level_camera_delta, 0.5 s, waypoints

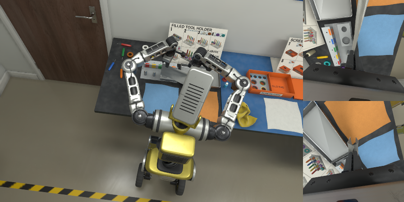R 341 1185 881, 0 100 0, -42 0 -91, 2. L 178 1186 957, 0 100 0, -43 0 -90, 2. Base. Camera 1387, 5 87 49, 100 -6 0

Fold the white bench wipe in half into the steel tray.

R498500500500500500499 L498500500500500500498 B503500477
